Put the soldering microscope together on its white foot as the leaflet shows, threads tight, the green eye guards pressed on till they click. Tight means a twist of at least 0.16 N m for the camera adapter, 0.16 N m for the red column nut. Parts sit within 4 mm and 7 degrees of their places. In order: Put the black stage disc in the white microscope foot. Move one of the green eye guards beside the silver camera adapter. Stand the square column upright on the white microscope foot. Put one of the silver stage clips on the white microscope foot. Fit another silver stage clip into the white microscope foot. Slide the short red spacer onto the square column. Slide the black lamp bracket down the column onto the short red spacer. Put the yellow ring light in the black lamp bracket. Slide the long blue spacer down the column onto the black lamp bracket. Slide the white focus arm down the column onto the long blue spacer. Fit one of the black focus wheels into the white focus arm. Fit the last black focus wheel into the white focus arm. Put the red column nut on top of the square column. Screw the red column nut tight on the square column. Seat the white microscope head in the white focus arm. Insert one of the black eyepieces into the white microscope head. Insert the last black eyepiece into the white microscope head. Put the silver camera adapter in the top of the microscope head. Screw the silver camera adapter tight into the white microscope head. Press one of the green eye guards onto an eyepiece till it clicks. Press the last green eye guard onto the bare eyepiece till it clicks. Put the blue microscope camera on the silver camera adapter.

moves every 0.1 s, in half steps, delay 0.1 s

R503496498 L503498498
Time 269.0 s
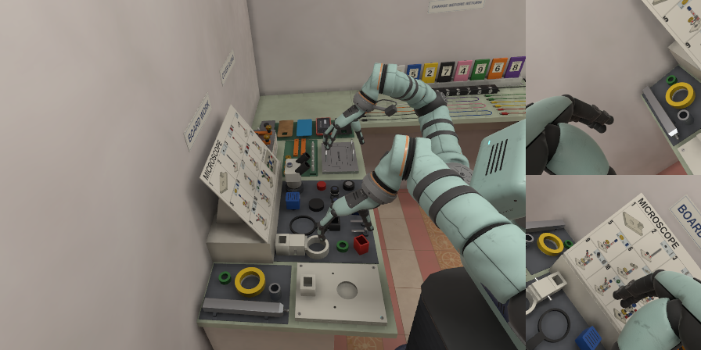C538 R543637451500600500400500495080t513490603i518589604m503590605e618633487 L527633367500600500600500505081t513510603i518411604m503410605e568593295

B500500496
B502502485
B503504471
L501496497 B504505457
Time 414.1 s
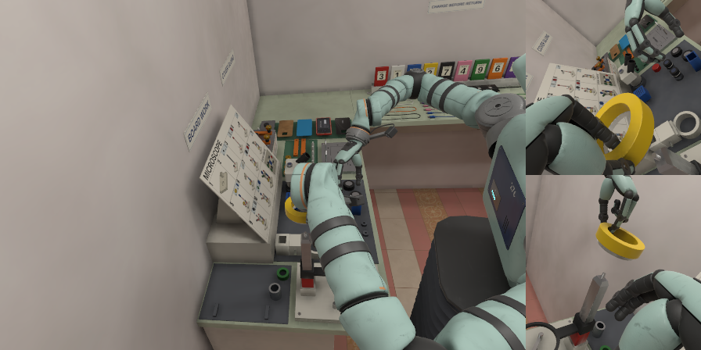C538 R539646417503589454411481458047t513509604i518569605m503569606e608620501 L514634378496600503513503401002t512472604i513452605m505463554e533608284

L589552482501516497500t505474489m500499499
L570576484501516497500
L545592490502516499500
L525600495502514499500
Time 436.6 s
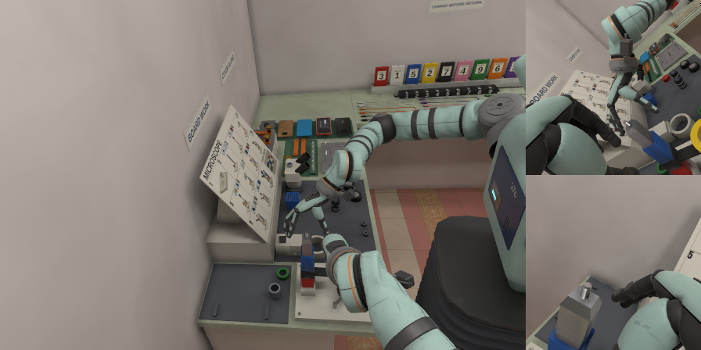C538 R508662395492591459400495508080t512490603i518584606m503588605e576636473 L518640353494596526520527406015t513480604i512441605m506464562e558609255

R501408509513472511500t500507501m500495500
R499404510513470511500t500504500i500499499m500495500
R499410514515468510500t500502500i500500499
R496424525516468511500t500499500i500501500m500500499
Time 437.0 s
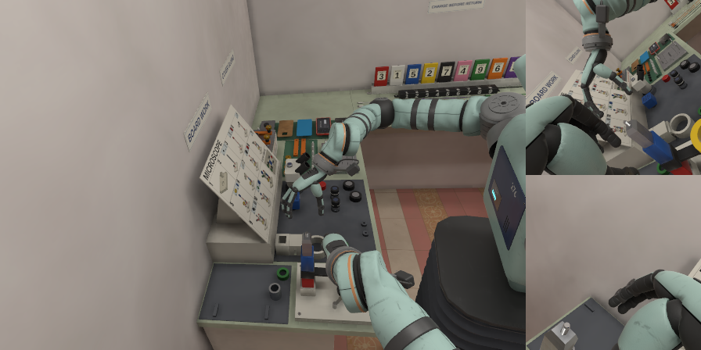C538 R507643397493594467402488485066t513499605i518577606m503579605e575623475 L518640352494596526520527406015t513480604i512441605m506464562e558609255

R492438542514470512500t500512501i500491501m500496500
R488456558513470511500t500500499i501500500m500499500
R484476570515470510500t500506500i500495500m500497500
R482496576516470511500t501521498i500487499m500492499
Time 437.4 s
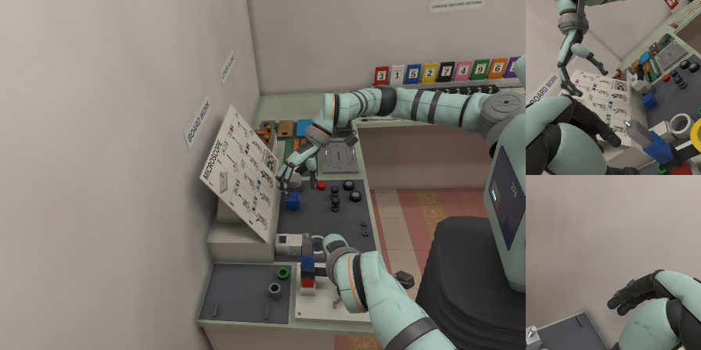C538 R505631407492597476409483461058t513504605i518574606m503576605e577618479 L518640352494596526520527406015t513480604i512441605m506464562e558609255

R485512572514470512500t500498500i500503500m500501500
R486530559514470512500t500493499
R491548543516468511500
R496568525516468511500
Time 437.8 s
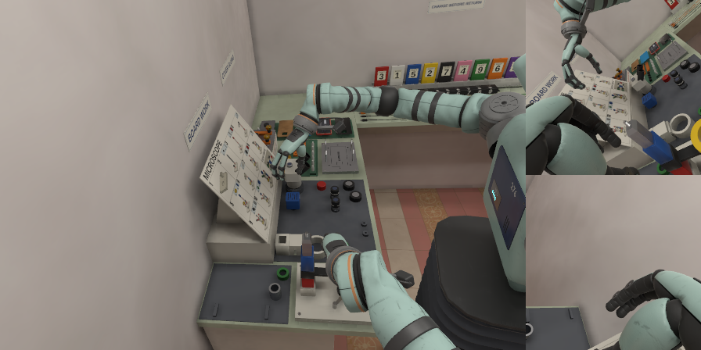C538 R501636422488598485422481440057t513506605i518575606m503576605e580625481 L518640353494596526520527406015t513480604i512441605m506464562e558609255

R499580514516470511500
R502586508516470511500
R503590505516470511500
R502592503516470511500
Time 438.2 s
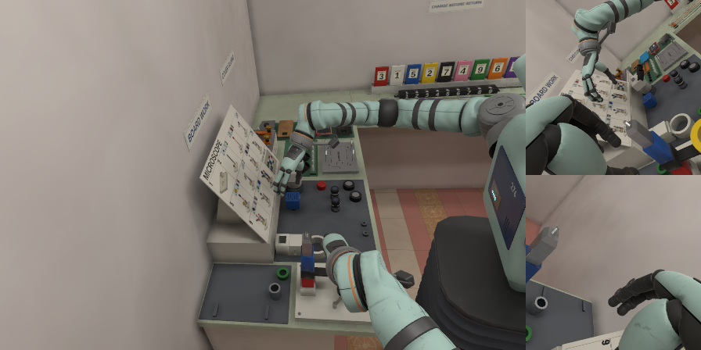C538 R500652425484598492438483423063t513501604i518577606m503577605e582633481 L518640353494596526520527406015t513480604i512441605m506464562e558609255

R502592503516470511500
R504592502516470511500
R505590504515470510500
R503590505513468511500
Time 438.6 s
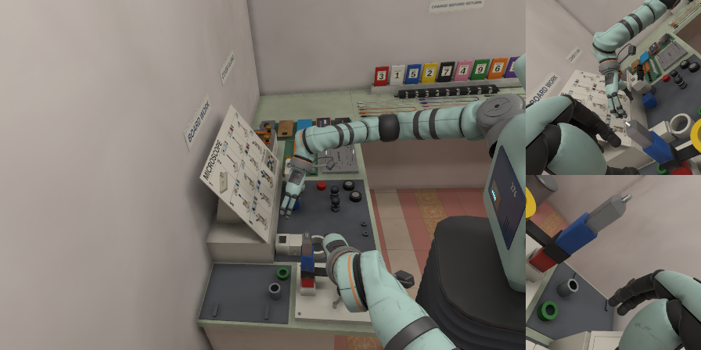C538 R500676426476597500461490408063t513501604i518577606m503577605e584647476 L518640353494596526520527406015t513480604i512441605m506464562e558609255

R502590503514470512500
R502586503514472512500
R502578503512476509500
R504562502508486505500
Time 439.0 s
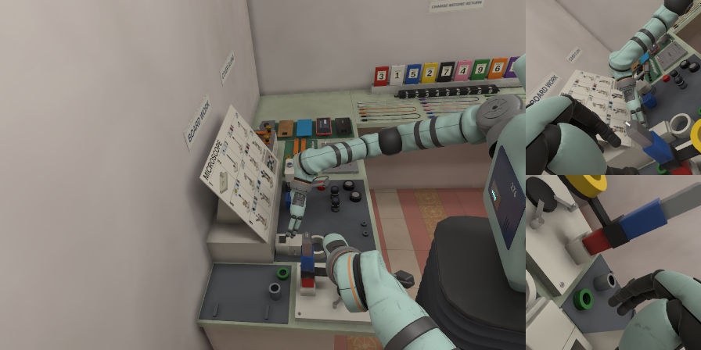C538 R500696427468595503483497401063t513501604i518577606m503577605e584655470 L518640353494596526520527406015t513480604i512441605m506464562e558609255

R504544502504494502500
R503522501
hold
hold
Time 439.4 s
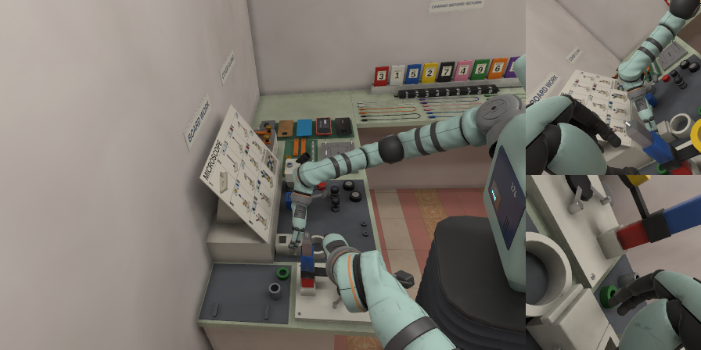C538 R500704427466594504488500401063t513501604i518577606m503577605e585658468 L518640353494596526520527406015t513480604i512441605m506464562e558609255

hold
R501508502t500506500i500497500m500495500
R498520501501502502500
R498522501t500506500i500497500m500495500
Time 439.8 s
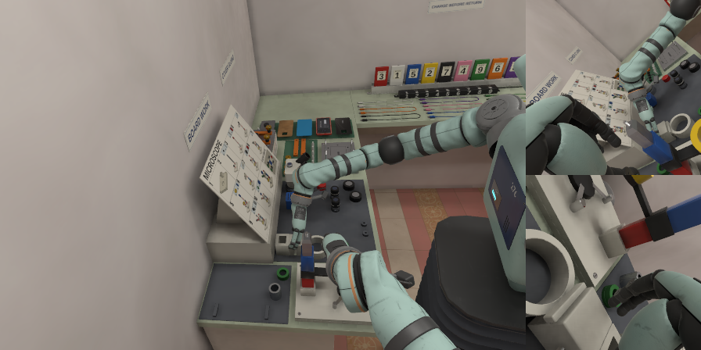C538 R499707427466594504487500401057t513505604i518575606m503574605e585659467 L518640353494596526520527406015t513480604i512441605m506464562e558609255

R500516500t500505500i500497500m500495500
R501506502t500505500i500497500m500495500
Rt500505500i500496500m500495500
Rt500500501m500499500
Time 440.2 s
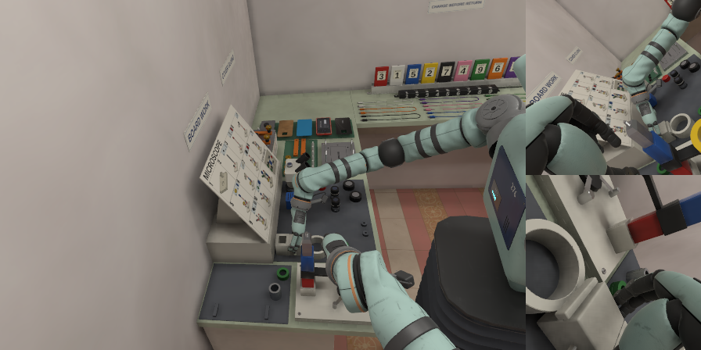C538 R499709427466594504487500401048t513509604i518571606m503569605e584659466 L518640353494596526520527406015t513480604i512441605m506464562e558609255

R503498501t500499500i500496500
Ri500496500
Rt500499500i500499500
Rt501522496i499487498m500492498
Rt504544485i499472492m500484496
Rt507556471i499461485m501478493
Rt507554471
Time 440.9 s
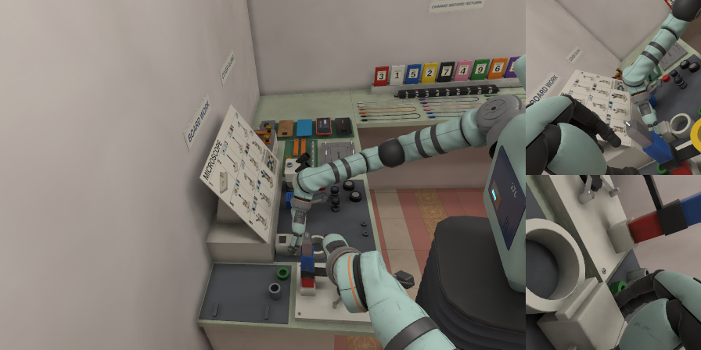C538 R499710427466594504487500401043t513512604i518567605m504568605e584660466 L518640353494596526520527406015t513480604i512441605m506464562e558609255

Rt507555468i499460483m501476492
hold
R503492501
R503468501
R503440498
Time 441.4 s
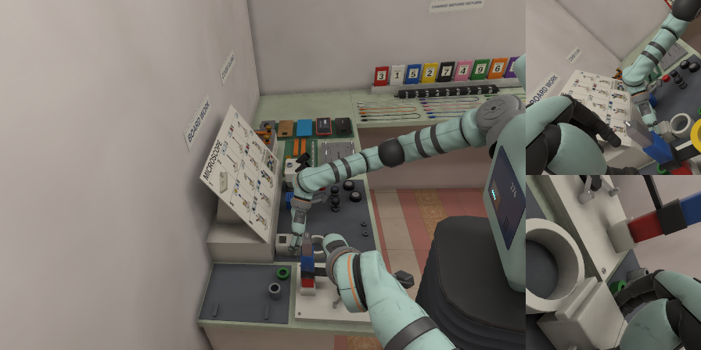C538 R499707427466594505487500401043t512512604i519567605m505568605e584659467 L517640353494596526520527406015t513480604i512441605m506464562e558609255

R507418491501500497500
R511404484
R513396476498500497500
R515398470500500496500
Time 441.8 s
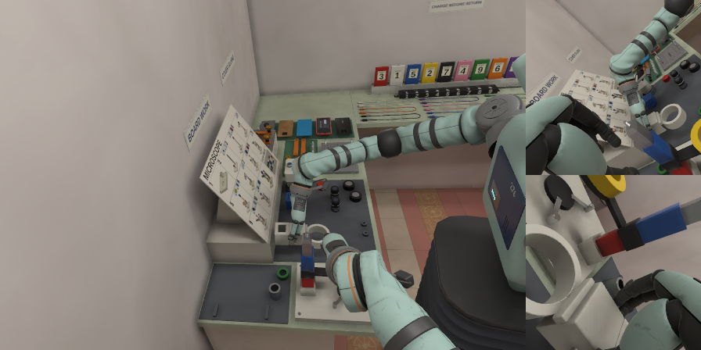C538 R500689424467594505487500401043t511512604i519567605m505568605e583651472 L518640353494596526520527406015t513480604i512441605m506464562e558609255

R514398468500500496500
R514396468499500494500
R517396469499500494500t510555468m499475492
R517398469497500495500
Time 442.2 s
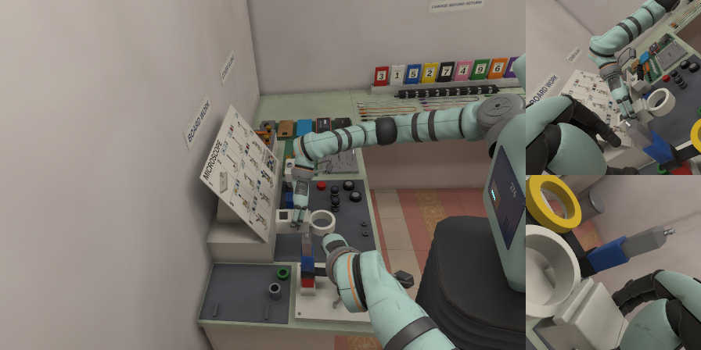C538 R503668417471595505487501401043t511512604i519567605m505568605e578640473 L517640353494596526520527406015t513480604i512441605m506464562e558609255

R516398467497498495500
R516398467499498494500
R517402462500500496500
R522410454500500496500
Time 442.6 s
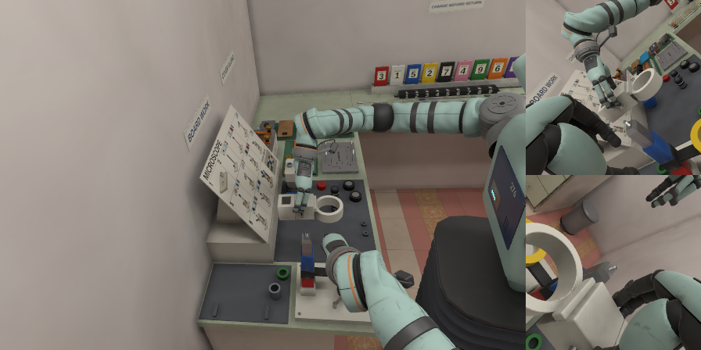C538 R506647409474597504488501401043t513512605i518567605m503567605e573627472 L518640353494596526520527406015t513480604i512441605m506464562e558609255

R529432436499500494500
R535456421499500494500
R537478417
R535494426498500497500
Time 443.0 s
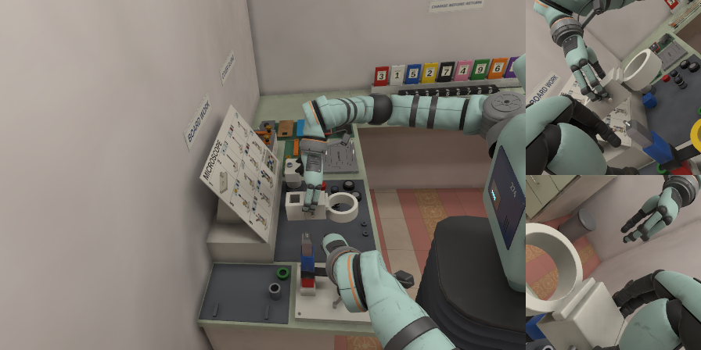C538 R512637393478597504488501401043t513512605i518567605m503567605e568619465 L518640352494596526520527406015t513480604i512441605m506464562e558609255

R523512453
R512524481
R505516497
R504502502
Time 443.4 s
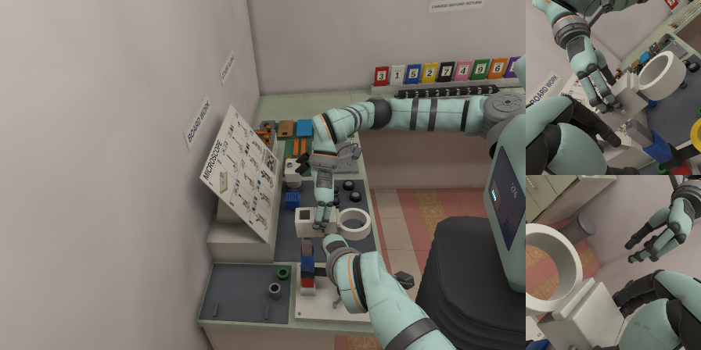C538 R515642386479598503487500401043t514512605i518567605m503567605e567621463 L517640352494596526520527406015t513480604i512441605m506464562e558609255

hold
hold
R504498500502498499500
R503500498
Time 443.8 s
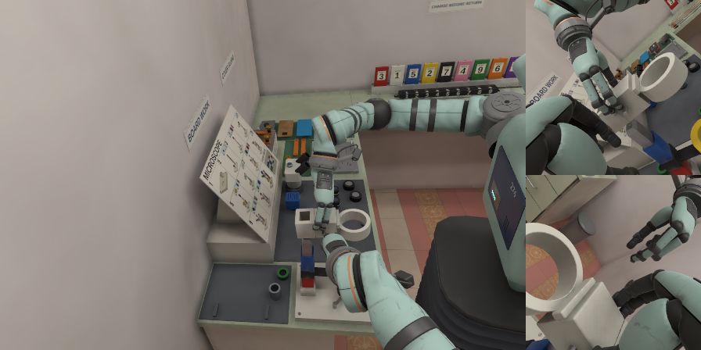C538 R515642386479598503488501401043t514512605i518567605m503567605e567621462 L518640352494596526520527406015t513480604i512441605m506464562e558609255

R503504501
R504506502
R504510502
R503512501
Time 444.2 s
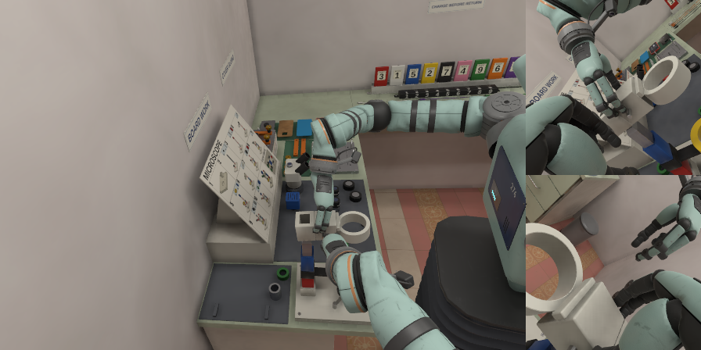C538 R515645386479598504488501401043t514512605i518567605m503567605e567623462 L517640353494596526520527406015t513480604i512441605m506464562e558609255

R503510501
R503510501
R505510501
R505510501
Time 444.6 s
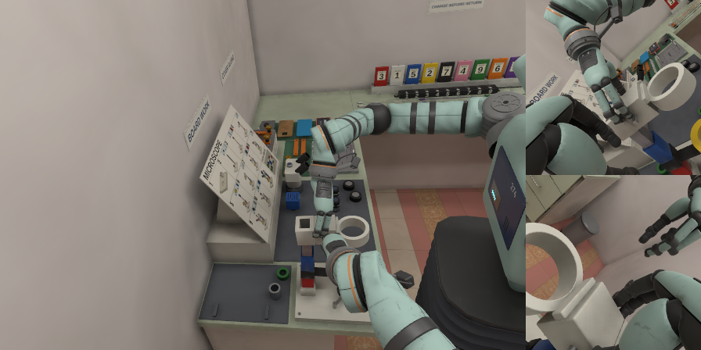C538 R515648386479598504488501401043t514512605i518567605m503567605e568625462 L518640352494596526520527406015t513480604i512441605m506464562e558609255

R504508502
R504508502
hold
hold
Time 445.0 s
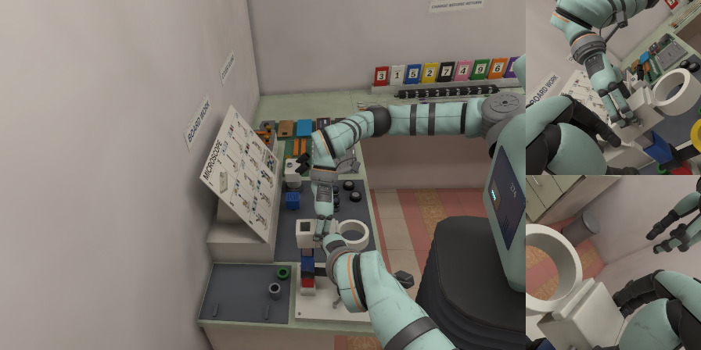C538 R515651386479598504488501401043t514512605i518567605m503567605e568627463 L517640353494596526520527406015t513480604i512441605m506464562e558609255

R504494500
hold
R505496501
R505506501
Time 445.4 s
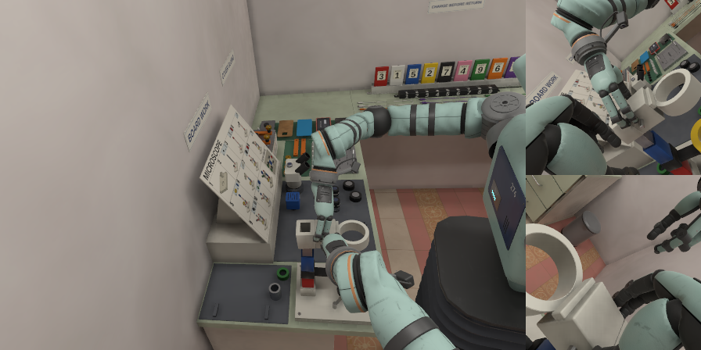C538 R515651386479598504488501401043t514512605i518567605m503567605e568627463 L518640353494596526520527406015t513480604i512441605m506464562e558609255

R507516500
R507528500501500502500
R505534501501500506500
R505530501501500509500
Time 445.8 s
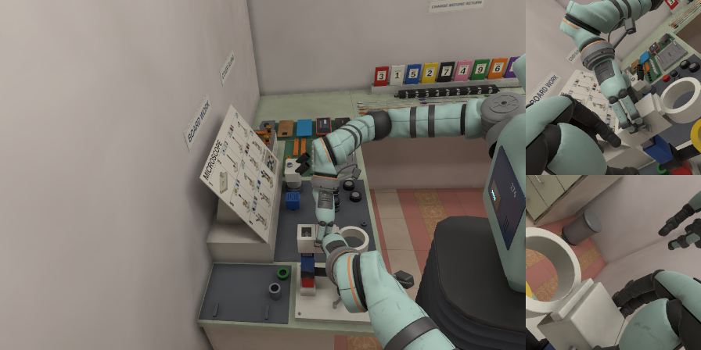C538 R516658386477597504488502401043t514512605i518567605m503567605e569632463 L517640352494596526520527406015t513480604i512441605m506464562e558609255

R505520501501500509500
R505514501
R503508501
hold
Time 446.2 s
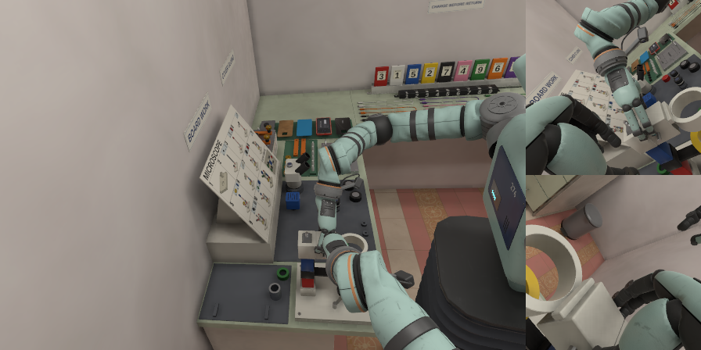C538 R516663386473596505488501401043t514512605i518567605m503567605e571636464 L518640353494596526520527406015t513480604i512441605m506464562e558609255

hold
R504498502t504546480i499468490m501482495
R504496502t501518497i499489498m500494499
Rt500499500i499500500m499500500
Rt500499500i499502500m499501500
Rt500499500i500502500m500502500
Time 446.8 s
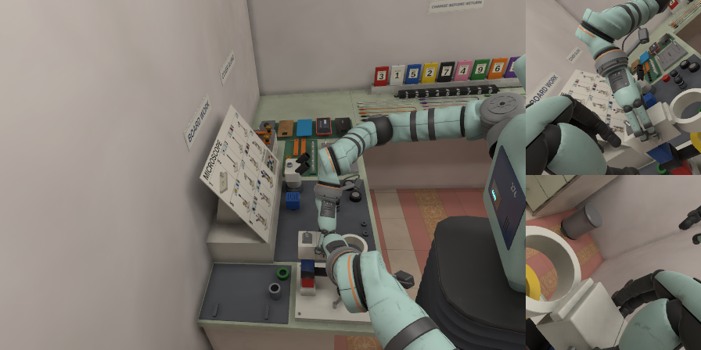C538 R516663386473596505488501401046t514509605i518568605m503568605e571636464 L518640352494596526520527406015t513480604i512441605m506464562e558609255

Rt500499499i500502500m500502500
Rt500496499i500505500m500506500
R504492500t500490499i500510500m500511500
R511470498t499492500
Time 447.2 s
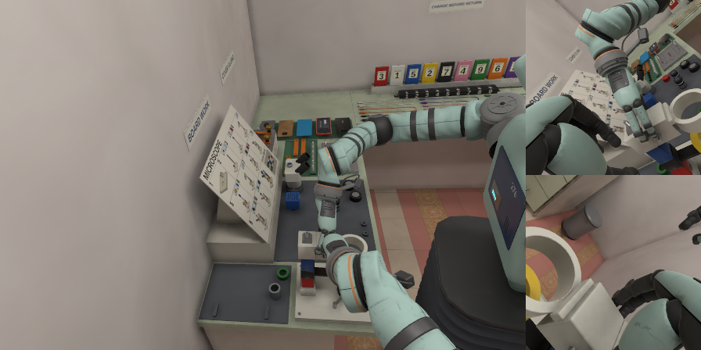C538 R516662386473596505488501401053t514506604i518572605m503572605e571635464 L518640353494596526520527406015t513480604i512441605m506464562e558609255

R518446499t499497500i499505500m501505500
R519442500i499500500m500499500
R516452500t500502500i499497500m500497500
R510470501t500502500m500496500
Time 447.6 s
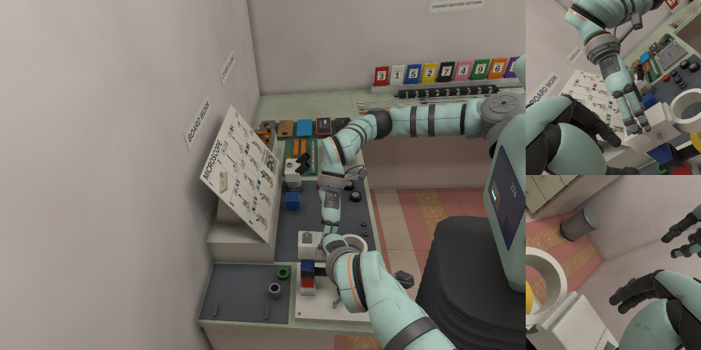C538 R519653385473596505488502401065t513501604i518579605m503579605e570628465 L518640352494596526520527406015t513480604i512441605m506464562e558609255

hold
R503496501i500499500
hold
hold
B498493502
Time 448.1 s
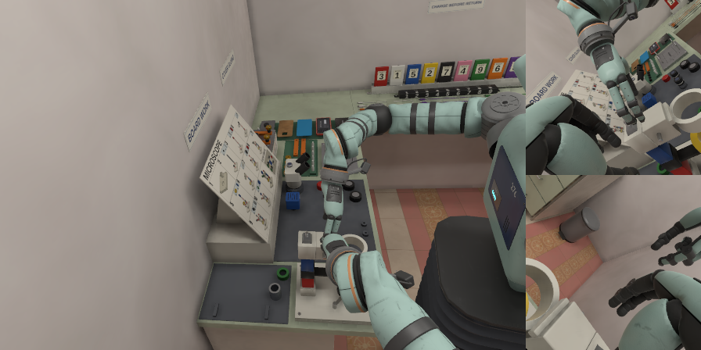C538 R519650385473596505488502401060t513503604i517576605m503576605e569627465 L518640353494596526520527406015t513480604i512441605m506464562e558609255

B494481505
B490468508
B487457510
B484449512
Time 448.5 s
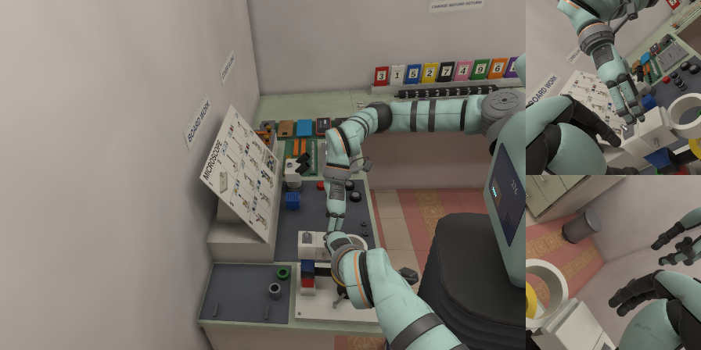C538 R524651391474596505490502401060t513503604i517576605m503576605e575627476 L523640358494596527522527406015t513480604i512441605m506464562e568609265

B483444514
B483442515
B484444514
B485450512
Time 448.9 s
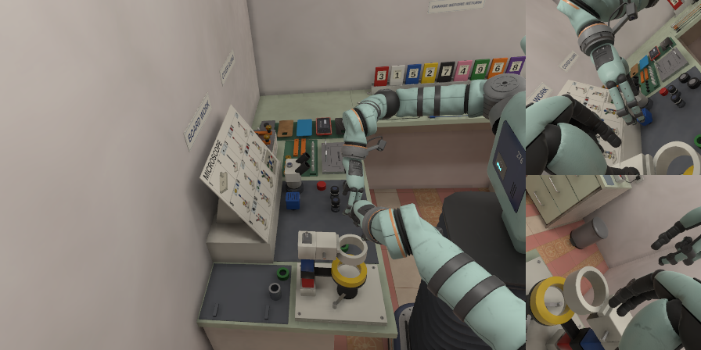C538 R539650409473596503494501400060t513503604i517576605m503576605e584627494 L539639377493596526526527407015t513480604i512441605m506464562e587609284

B487459510
B490470508
B494482505
hold
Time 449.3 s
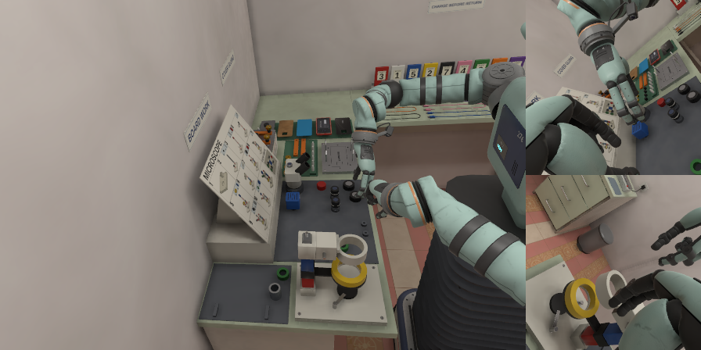C538 R547650422473596502497501400060t513503604i517576605m503576605e590627505 L549639389492596525528526408015t513480604i512441605m506464562e598609295

hold
hold
hold
hold
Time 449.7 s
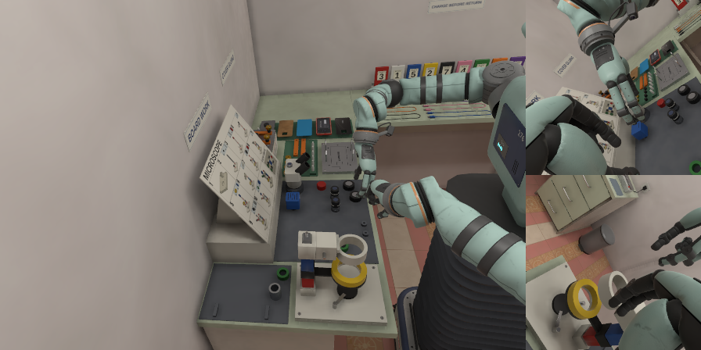C538 R546651420473596503497502400060t513503604i517576605m503576605e590627505 L548640387492596526529527408015t513480604i512441605m506464562e598609295

hold
hold
hold
hold
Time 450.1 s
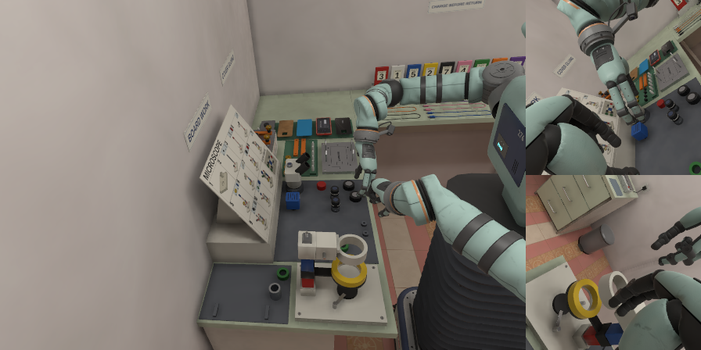C538 R547650421473596502497501400060t513503604i517576605m503576605e590627505 L549640388492596525528527408015t513480604i512441605m506464562e598609295

R500502500 L502502499
R502514503e497504507 L502512503e494526501
R503530505e492514510 L502530503e489550502
R502544503499500498500e489528509 L502546503499500498500e490560499
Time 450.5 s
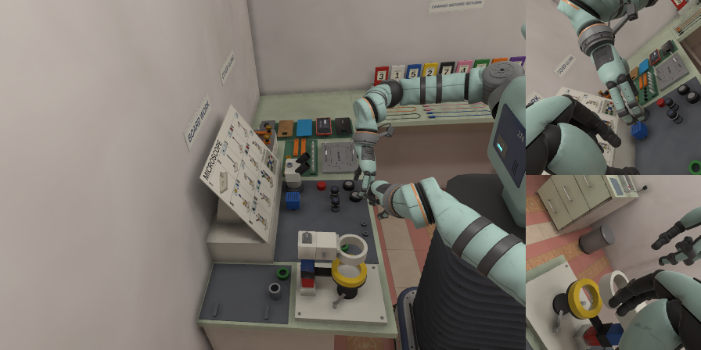C538 R547653421473596502497502400060t513503604i517576605m503576605e589629506 L548642388492596526528527408015t513480604i512441605m506464562e597614295

R501546502e489530509 L499548503e493556500
R500542500e488530507 L501540502e495548499
R503534501e488530507 L504534500e495544499
R505530501e486526508 L505530501e496542498
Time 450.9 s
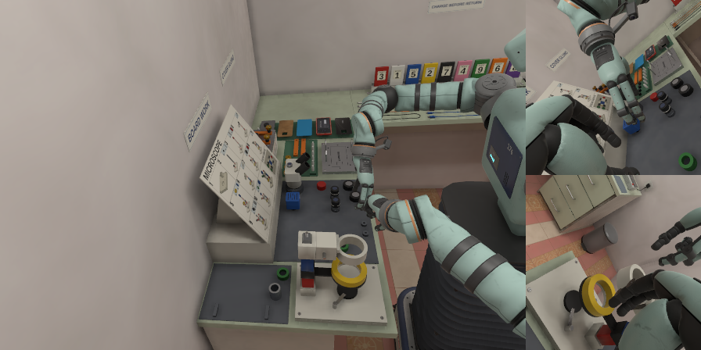C538 R546664421474597502497501400060t513503604i517576605m503576605e587636508 L548653388493596525529526408015t513480604i512441605m506464562e596625294

R505520501e484520507 L505520501e495538499
R505506501501500502500e489508504 L505506501501500502500e497526499
Re497496502 Le499512498
hold
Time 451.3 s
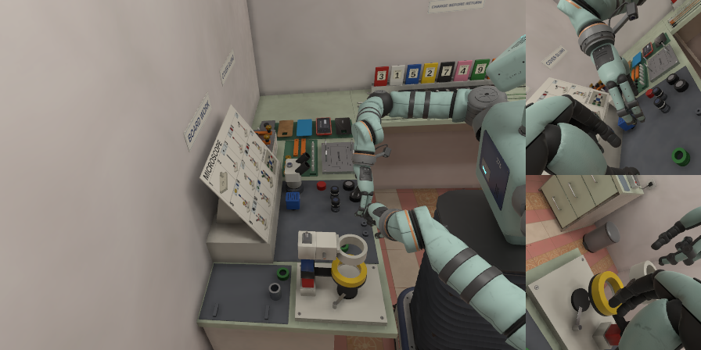C538 R547668421473596502497502400060t513503604i517576605m503576605e585638509 L548657388492596526529527408015t513480604i512441605m506464562e596629294

hold
hold
hold
Lt500502501i500497501m500500503
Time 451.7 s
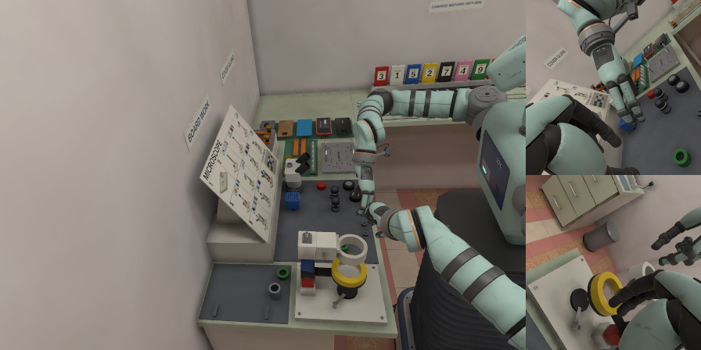C538 R547668421473596503497502400060t513503604i517576605m503576605e585637509 L549657388492596526529527408015t513480604i512441605m506464562e596630294

L503498501t500510502i501488502m499500514
Lt500521501i502478501m498485533
Lt500526498i504475498m497457539
Lt500522497i504481497m498452529
